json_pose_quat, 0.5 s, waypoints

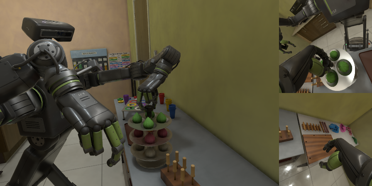R 422 -364 271, 0 1 -100, 94 -34 0, 43, tips 15 17 125, 24 76 125, 6 76 125, -10 40 66, -22 39 59. L 451 1 242, 1 -1 -100, 76 65 0, 27, tips 14 -24 124, 24 -66 125, 7 -66 125, -10 -43 56, -22 -42 51. Base. Camera 582 -655 479, -24 94 -25, 97 23 -7
{"right": {"position": [0.422, -0.364, 0.271], "rotation": [0.003, -0.820, -0.573, -0.003], "gripper": 0.043, "thumb": [0.015, 0.017, 0.125], "index": [0.024, 0.076, 0.125], "middle": [0.006, 0.076, 0.125], "ring": [-0.010, 0.040, 0.066], "little": [-0.022, 0.039, 0.059]}, "left": {"position": [0.451, 0.001, 0.242], "rotation": [0.007, 0.416, 0.909, -0.002], "gripper": 0.027, "thumb": [0.014, -0.024, 0.124], "index": [0.024, -0.066, 0.125], "middle": [0.007, -0.066, 0.125], "ring": [-0.010, -0.043, 0.056], "little": [-0.022, -0.042, 0.051]}, "base": [0.000, 0.000, 0.000]}

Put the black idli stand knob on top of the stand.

{"right": {"position": [0.421, -0.363, 0.271], "rotation": [0.003, -0.820, -0.573, -0.002], "thumb": [0.015, 0.018, 0.125], "middle": [0.006, 0.075, 0.125], "ring": [-0.010, 0.040, 0.065], "little": [-0.021, 0.039, 0.059]}, "left": {"position": [0.450, 0.002, 0.241], "rotation": [0.004, 0.495, 0.869, 0.002], "gripper": 0.036, "thumb": [0.014, -0.018, 0.124], "index": [0.024, -0.072, 0.125], "middle": [0.007, -0.072, 0.125], "little": [-0.021, -0.041, 0.051]}, "base": [0.000, 0.001, 0.000]}
